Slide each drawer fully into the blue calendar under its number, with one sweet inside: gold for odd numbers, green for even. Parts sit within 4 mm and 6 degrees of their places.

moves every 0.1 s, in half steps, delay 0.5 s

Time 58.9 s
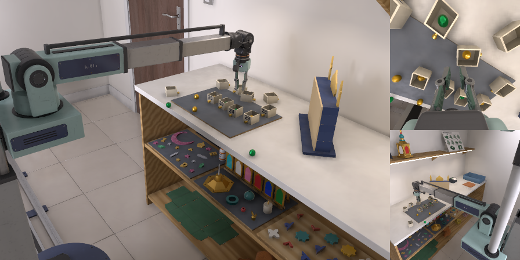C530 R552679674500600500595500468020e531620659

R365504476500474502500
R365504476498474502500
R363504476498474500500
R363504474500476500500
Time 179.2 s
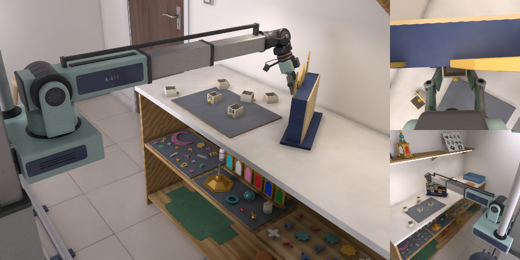C530 R609662628537591483459500409053e567610624

hold
hold
R500500500498500500467
hold
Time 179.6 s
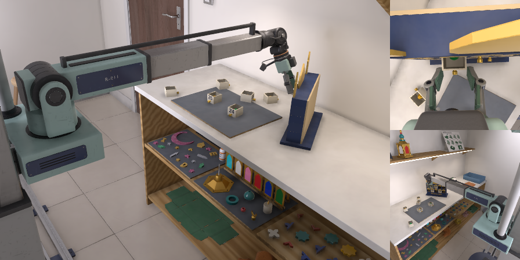C530 R605661630538591483459500409053e563610625

hold
hold
hold
hold
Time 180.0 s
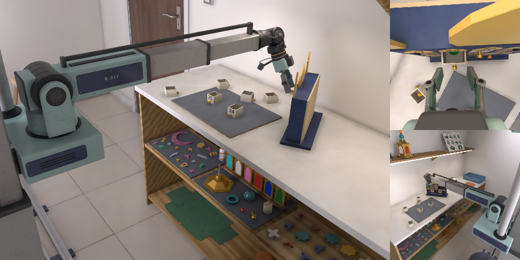C530 R604661630538591483459500409053e562609626

R506500498
R516500494
R526500489
R532500485
